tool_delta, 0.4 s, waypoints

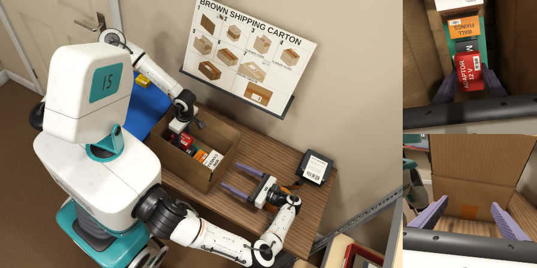R 232 1202 569, -80 24 55, 56 0 83, 100. L 26 1163 705, 0 100 0, -55 0 -83, 49. Base. Camera 1293, 8 84 53, 100 -9 0

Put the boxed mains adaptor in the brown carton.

R500500500500500500500 L500500528500500500490 B500500500
